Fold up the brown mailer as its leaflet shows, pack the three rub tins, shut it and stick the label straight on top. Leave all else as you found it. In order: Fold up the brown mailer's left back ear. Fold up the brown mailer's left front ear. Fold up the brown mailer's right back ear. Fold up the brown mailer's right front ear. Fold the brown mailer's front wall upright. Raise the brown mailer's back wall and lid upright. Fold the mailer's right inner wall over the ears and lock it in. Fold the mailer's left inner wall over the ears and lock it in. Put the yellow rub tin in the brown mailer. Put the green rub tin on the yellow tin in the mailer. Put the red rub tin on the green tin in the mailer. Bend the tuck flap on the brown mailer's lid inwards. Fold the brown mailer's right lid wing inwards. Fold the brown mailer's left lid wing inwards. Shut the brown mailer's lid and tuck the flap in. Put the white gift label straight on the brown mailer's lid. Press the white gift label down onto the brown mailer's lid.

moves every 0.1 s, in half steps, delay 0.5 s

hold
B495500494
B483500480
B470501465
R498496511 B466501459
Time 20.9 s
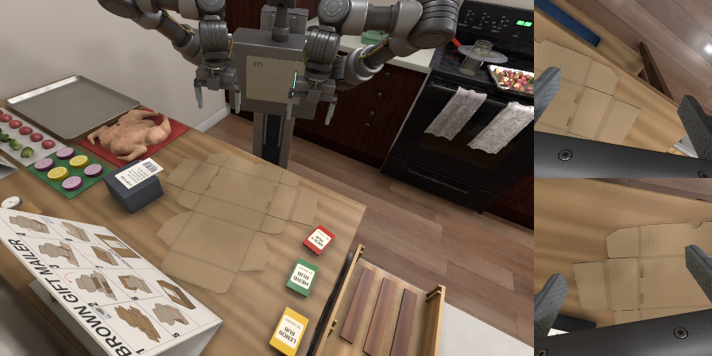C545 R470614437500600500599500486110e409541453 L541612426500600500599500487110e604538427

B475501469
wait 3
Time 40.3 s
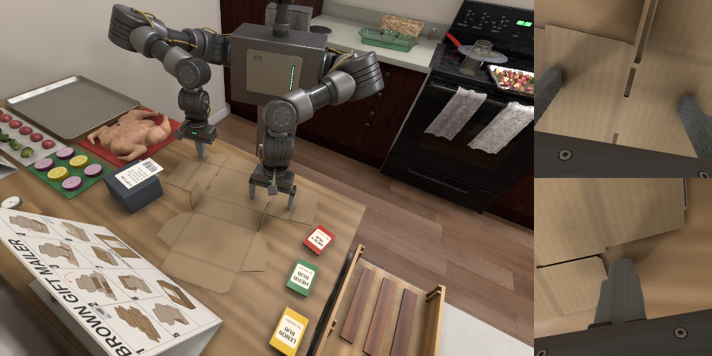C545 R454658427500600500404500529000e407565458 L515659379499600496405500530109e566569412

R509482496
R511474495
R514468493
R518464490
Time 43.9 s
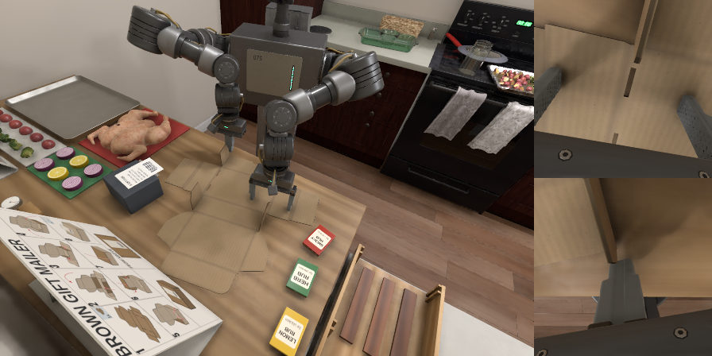C545 R478656437500600500404500529000e423563450 L515659379499600496405500531109e566569412

R496472481
R494470473
R491466462 L502528503502500499500
R487468453
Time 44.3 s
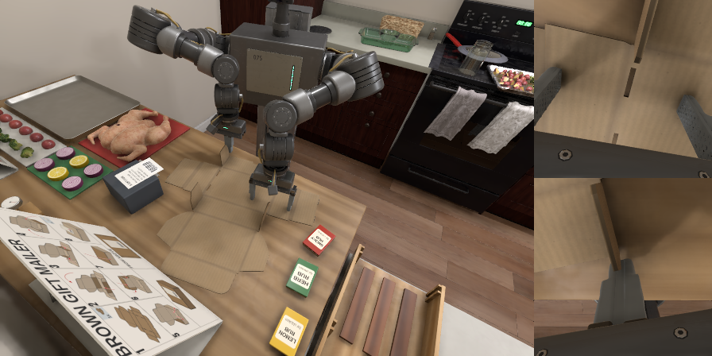C545 R477654435500600500404500529000e423562451 L515659379499600496405500531109e566569412

R487472449
R485482442
R484492438 L504528502502502499500
R483504436 L504526502489502502500
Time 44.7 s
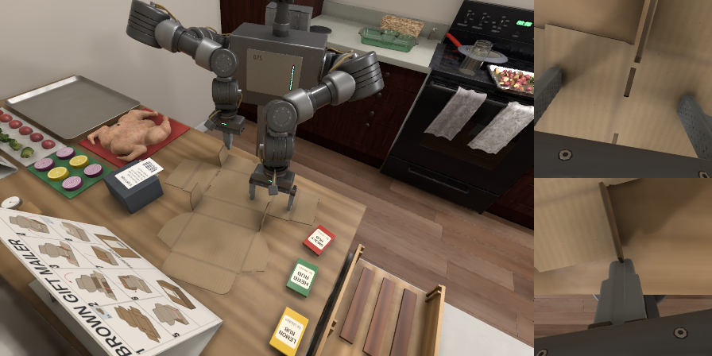C545 R476647431500600500404500529000e422558453 L515659379498600496404500529109e566570412

R484516438 L504526502477502506500
R485526442e514514488 L504526502470502509500
R488532450 L504524502470502509500
R492532467 L504526502480502506500
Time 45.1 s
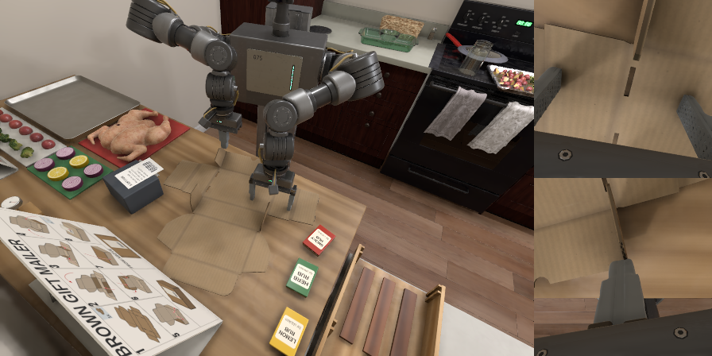C545 R474642424500600501404500529000e424556454 L515659379499600495404500529109e567570412

hold
hold
hold
R498522494 L503528501506500498500
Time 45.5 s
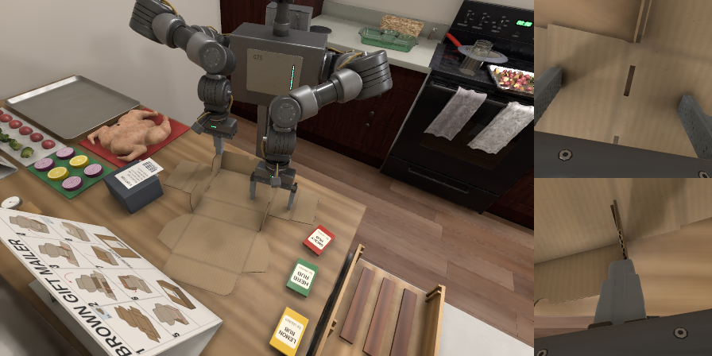C545 R471642413499600499404500530000e427557452 L515658379493597477404500529109e574568412

R498522487 L503528501502496499500
R496520483 L503528501491496501500
R496518483 L503526501480496506500
L503526501476496507500e503506498
